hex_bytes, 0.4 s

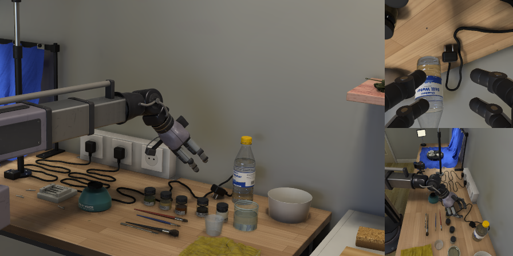R 30 562 1744, 56 74 38, -49 -8 87, 47, tips 18 -32 147, 18 31 146, -18 31 146, -18 -31 146. Camera 700, 1 26 97, 100 -4 0

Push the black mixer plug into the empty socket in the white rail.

9697D69778048258009FA800800800800800800800800800800800800
